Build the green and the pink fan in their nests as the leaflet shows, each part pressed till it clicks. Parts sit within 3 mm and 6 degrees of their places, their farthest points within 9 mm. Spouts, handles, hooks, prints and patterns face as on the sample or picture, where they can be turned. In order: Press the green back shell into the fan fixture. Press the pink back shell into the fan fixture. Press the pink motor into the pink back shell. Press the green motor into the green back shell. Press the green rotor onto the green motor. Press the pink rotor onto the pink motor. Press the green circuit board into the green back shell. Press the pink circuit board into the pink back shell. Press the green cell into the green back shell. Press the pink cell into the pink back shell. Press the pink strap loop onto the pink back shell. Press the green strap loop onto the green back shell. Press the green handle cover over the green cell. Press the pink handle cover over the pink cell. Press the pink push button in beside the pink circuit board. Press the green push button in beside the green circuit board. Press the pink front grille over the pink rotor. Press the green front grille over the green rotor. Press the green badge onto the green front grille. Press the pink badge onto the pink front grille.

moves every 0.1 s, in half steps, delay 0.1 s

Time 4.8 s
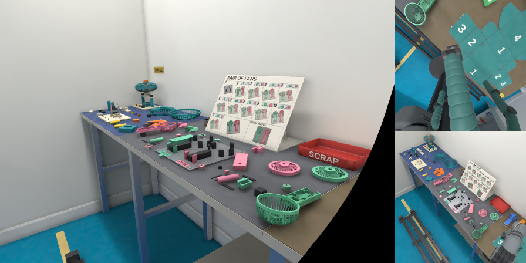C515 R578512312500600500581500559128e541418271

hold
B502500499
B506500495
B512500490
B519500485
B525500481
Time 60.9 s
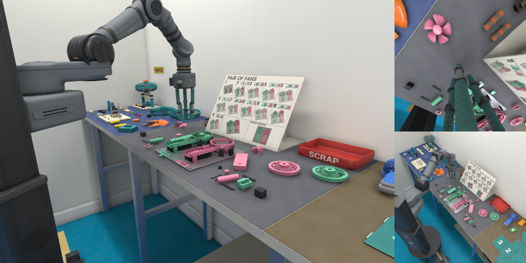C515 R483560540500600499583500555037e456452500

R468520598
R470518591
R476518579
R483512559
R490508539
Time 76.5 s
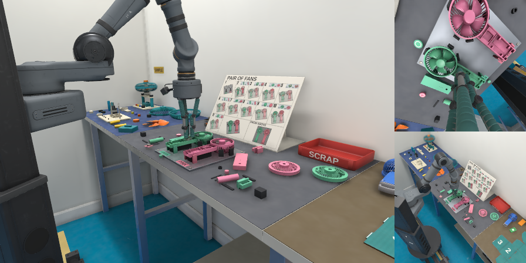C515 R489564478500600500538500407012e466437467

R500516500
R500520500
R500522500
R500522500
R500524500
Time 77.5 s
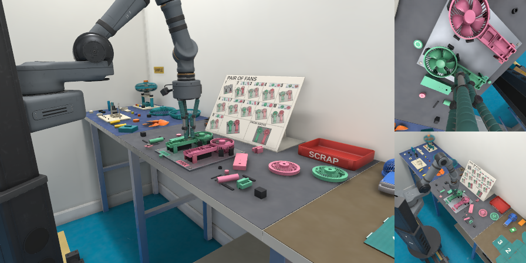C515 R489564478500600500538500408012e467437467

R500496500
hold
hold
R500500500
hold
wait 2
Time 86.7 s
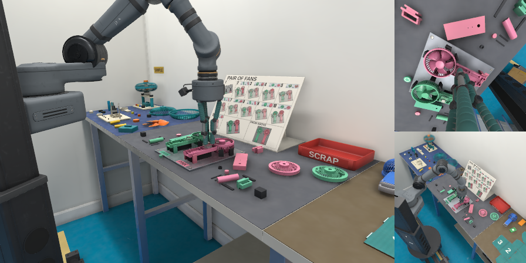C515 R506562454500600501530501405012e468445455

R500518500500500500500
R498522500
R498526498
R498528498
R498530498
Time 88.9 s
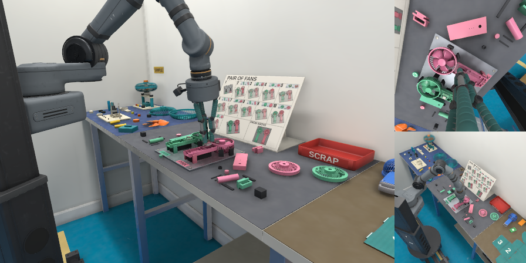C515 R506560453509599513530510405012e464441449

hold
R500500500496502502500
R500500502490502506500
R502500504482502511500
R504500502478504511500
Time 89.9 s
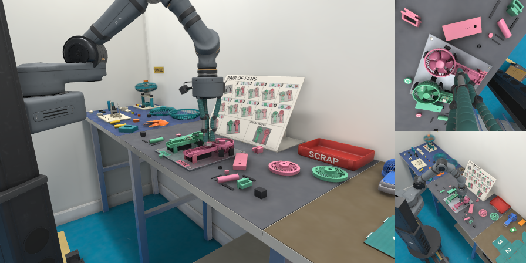C515 R506560454499600496527496404012e467444457

hold
R500502500506498494500
R498504500511498487500
R498504498510498490500
R500504498
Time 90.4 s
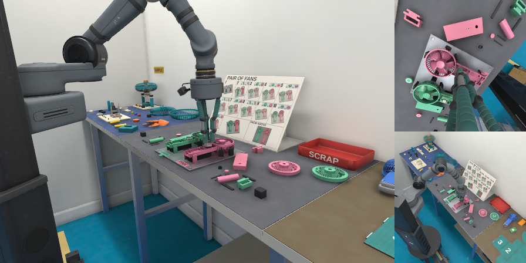C515 R506561454504600500528499404012e466443455

R500508500
R500512500
R500510500
R500508500
hold
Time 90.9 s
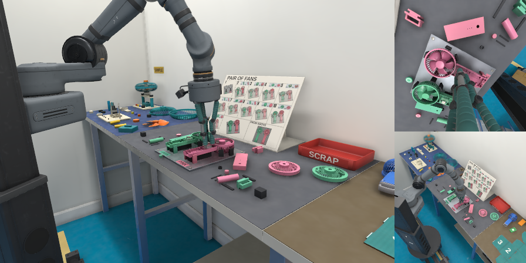C515 R506563454506600502528500404012e466443454

hold
R500510500
R500508500
hold
R500506500
R500506498
R498506500
R498506502
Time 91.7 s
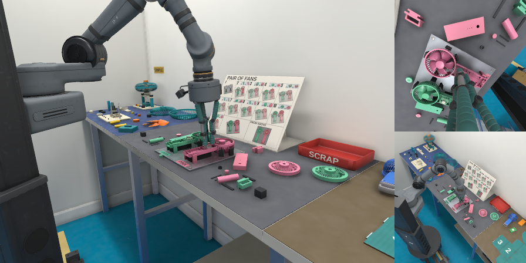C515 R506563454506600502528500404012e466443454

hold
R500506502
R502506502
hold
hold
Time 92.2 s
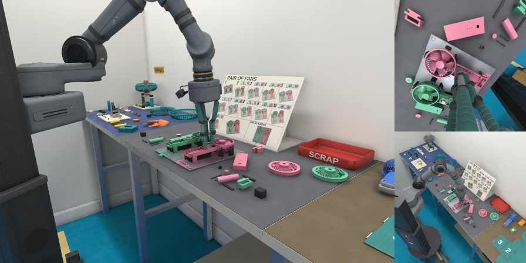C515 R506563454505600502528500404012e466443454

R504506500
hold
R502506498
hold
R502506496
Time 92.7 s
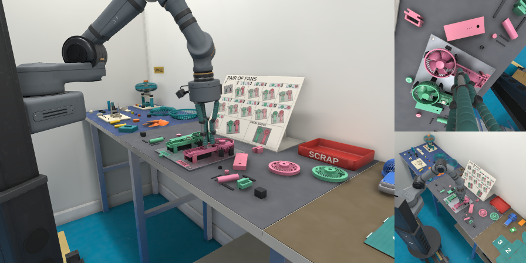C515 R506563454505600502528500404012e466443454

R500506496
R498506496
hold
R496506498
hold
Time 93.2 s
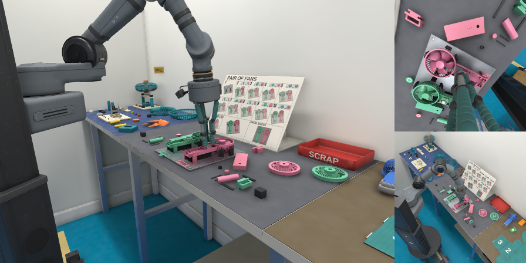C515 R506563454506600502528500404012e466443454

R494506498
R494506500
R494506502
R496506504
hold
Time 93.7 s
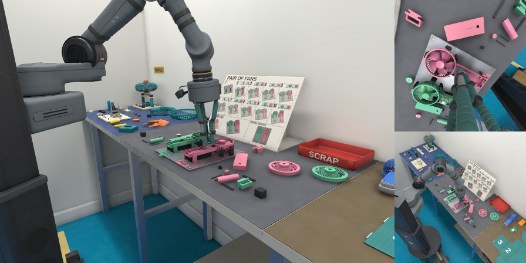C515 R506562454506600502528500404012e466443454

R496508506
R498508506
R500506506
R500506508
R502506508
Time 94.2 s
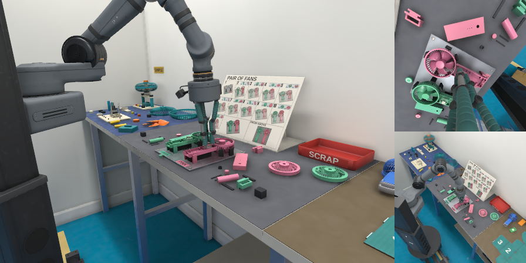C515 R506563454506600501528499404012e466443455

R504506504
R506506502
R506506500
R508506500
R508506496
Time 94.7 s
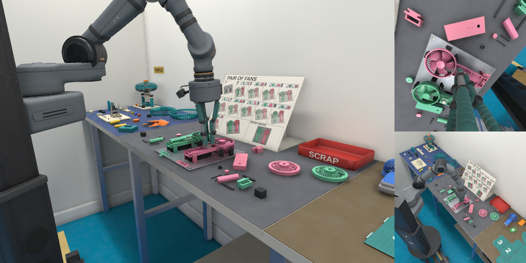C515 R506563454505600502528500404012e467443454

R504504496
R502502498
R502502500
R502504500
R502506500
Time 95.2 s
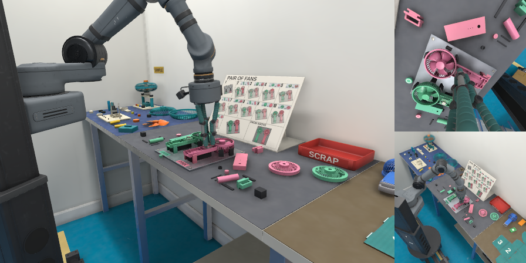C515 R507564454505600502528500404012e467444454

R502508500
R502510500
hold
R500510500
R500508500500502498500
hold
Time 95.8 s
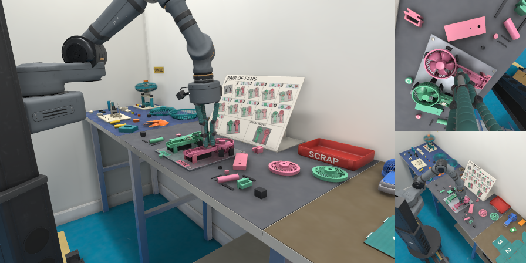C515 R507564454506600502528500404012e467444454

R500508500500500500500
R502508500
hold
R500506500
hold
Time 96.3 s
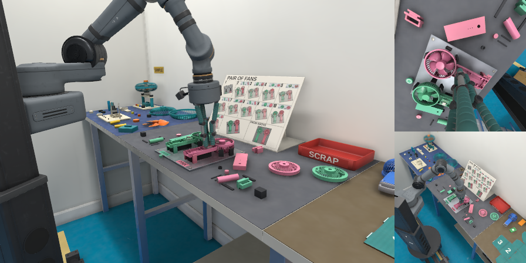C515 R507564454507600502528501404012e467444454

hold
R500506502
R500506504
R502506502
R504506502
hold
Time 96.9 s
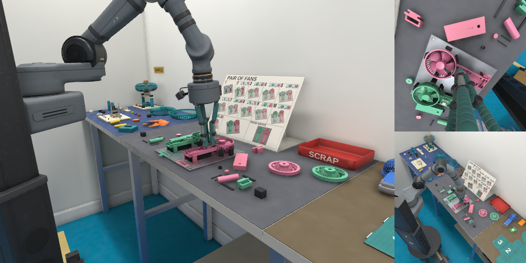C515 R507564454507600502527500404012e466444454

hold
R504506498
hold
hold
R504506496
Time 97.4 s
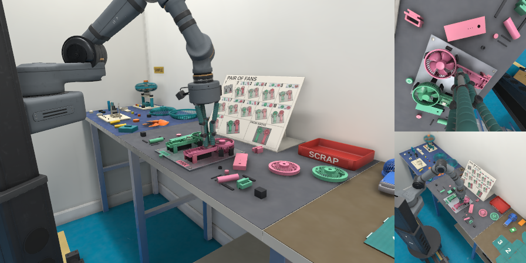C515 R507564454506600503528501404012e467444454

R502506496
R500506496
hold
R498506498
hold
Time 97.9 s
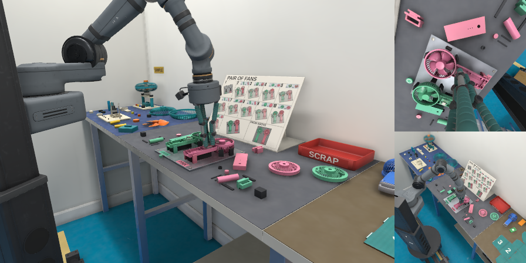C515 R506564454507600503528501404012e466444454

R496508500
hold
R498506502
R498506504
R498506506
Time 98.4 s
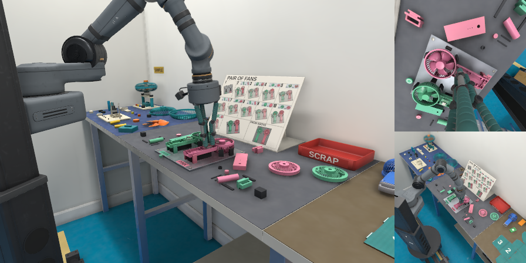C515 R506564454507600502528500404012e466443454

hold
R502506506
hold
R504508506
R506506506
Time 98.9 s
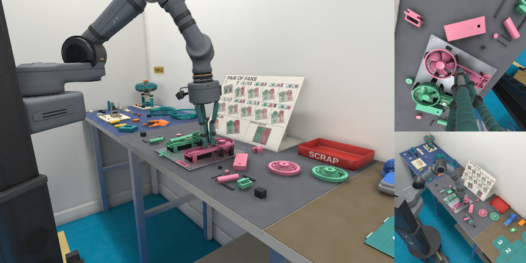C515 R506564454506600502527500404012e466444455

R508506506
R508506504
R510506504
R512506501
R512504499
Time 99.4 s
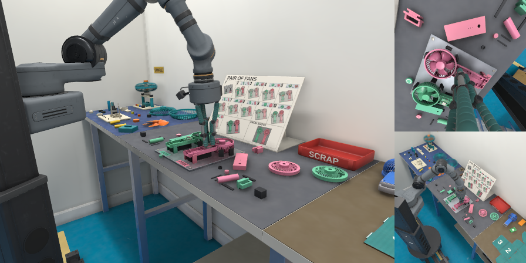C515 R507564454505600502528500404012e467444454

R512504499
R512506497
R512506495
R512504493
R510504494
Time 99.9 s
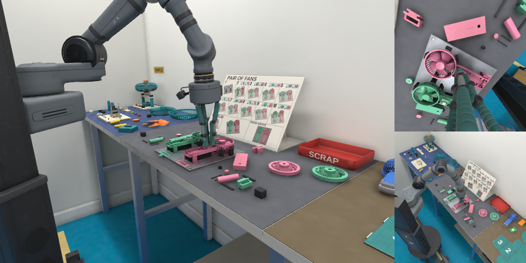C515 R507564454505600503528501404012e467444454

R508504492
R508506490
R506506490
R504506490
R502506490
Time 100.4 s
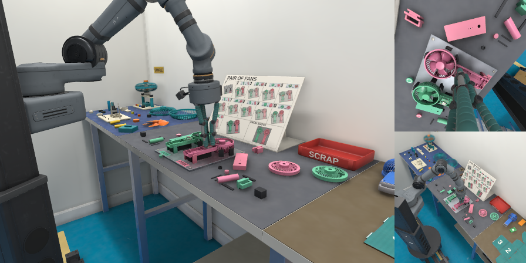C515 R507564454506600503528502404012e467444453

R500506492
R500506494
R500506498
R500506500
R498506502498498500500
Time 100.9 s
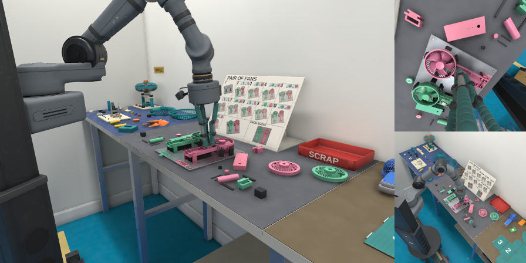C515 R506564454507600503528501404012e466443454

hold
hold
R498506502
R498506504
R496506504
R496506506
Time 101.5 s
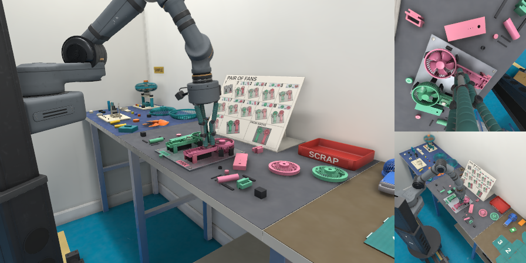C515 R506564454507600502528500404012e466443454

R498506508
R498508508
R496506510
R499506512
R501506514
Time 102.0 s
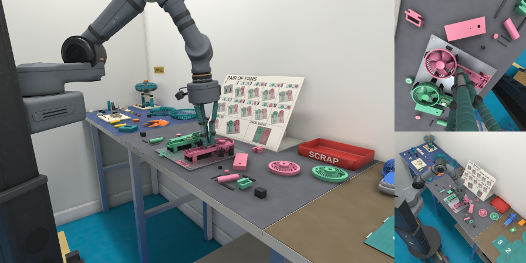C515 R506564454507600501528499404012e466443455

R501508516
R501508514502500500500
R502502502500500500500
hold
hold
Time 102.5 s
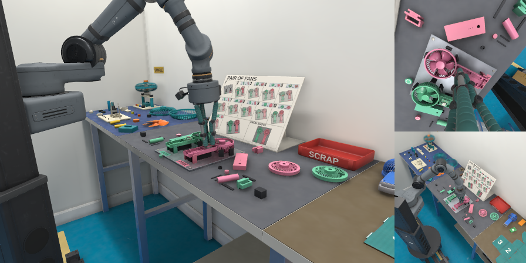C515 R506564454507600500528498404012e466444455

R500502504
hold
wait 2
R500504504
R500508504
R500512504
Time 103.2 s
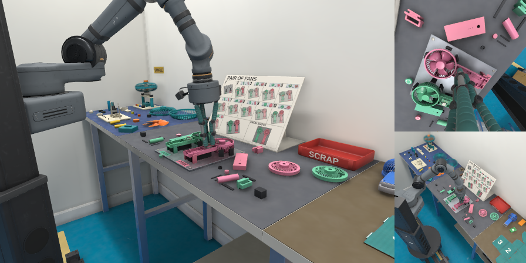C515 R506564454507600501528499404012e466444455

R500516504
R500520504
R500522504
hold
hold
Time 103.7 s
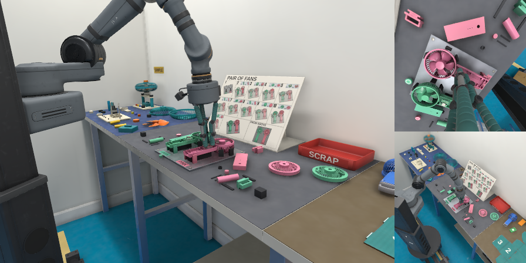C515 R506564454508600501528499404012e466444455

hold
R502514506
R502506506
R502502506
R502498506
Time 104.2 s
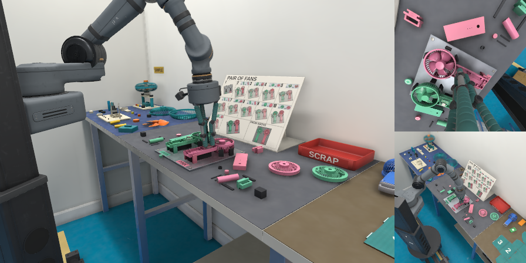C515 R506564454507600501527499404012e466444455

hold
hold
R500500500500500500500
hold
hold
R500500502
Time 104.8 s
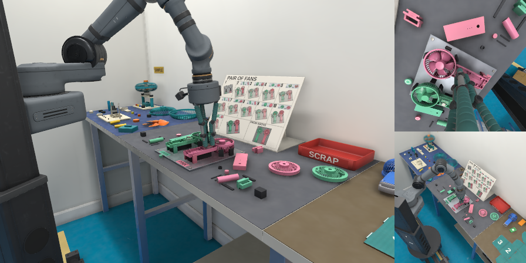C515 R506564454507600501527499404012e466444455

R500500502500500500510
R500500502500500500508
hold
hold
R500498500
R500492500
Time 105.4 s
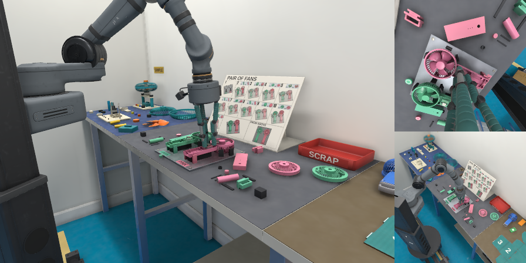C515 R506564454507600501527499404023e466444455

R498482504500498500500
R490474510
R479474521500496500521
R462482536500492502500
R444490551500490502500
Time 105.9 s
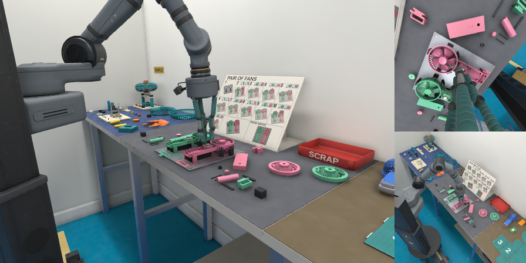C515 R504559456507600501529499404021e462440457

R431496563498488504500
R421498572498486504500
R417500576498486504500
R417500576500486504500
R417500576500486504500
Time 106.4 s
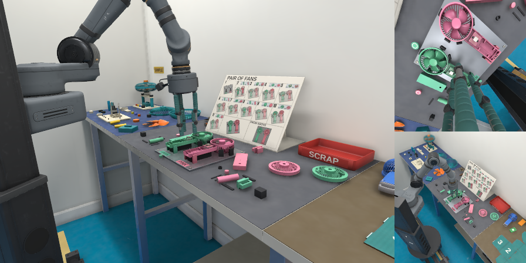C515 R485558473505600500540498408042e450435468

R417502574500486504500
R417508574500486504500
R423518572500486504500
R433536561500488504500
R446544548500490504500
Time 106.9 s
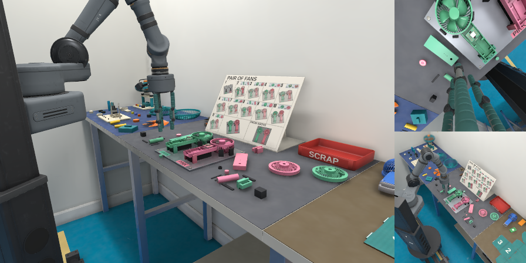C515 R463559493502600500552499414042e437434482

R463538532500494502500
R481524517502496500500
R492512506
hold
hold
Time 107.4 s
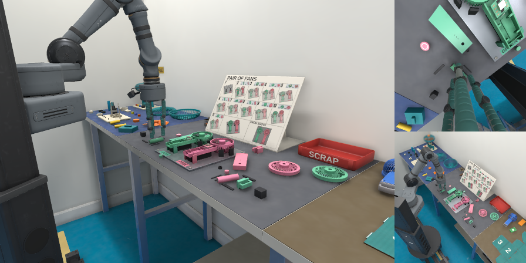C515 R454568501500600500556500417042e436439490

R502506500
R502514500
R502520500
R500520500
R500516500
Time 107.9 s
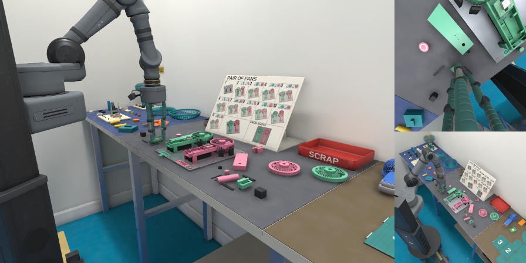C515 R455570501500600501556500417042e438441491

R500510500
R500504500
R500502500
R500500500500500502473
R500500500
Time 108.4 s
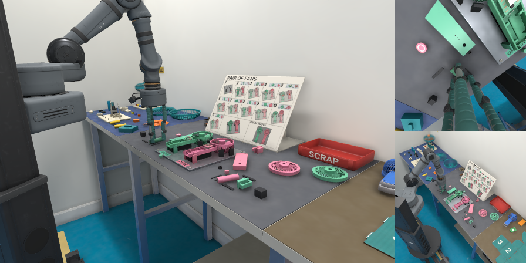C515 R455573501500600501556500417042e439443492

hold
hold
hold
hold
hold
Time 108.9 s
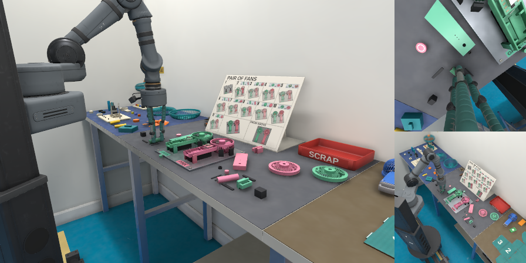C515 R455573501499600501556501417027e440443492

hold
hold
hold
R502486496
R508468492
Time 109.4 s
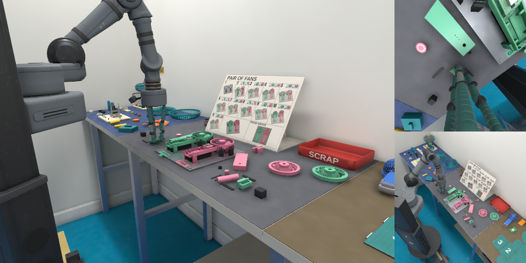C515 R455573501499600501556501417026e440443492

R517448479
R527438467
R540450452498500500500
R547470440498498500500
R553488434
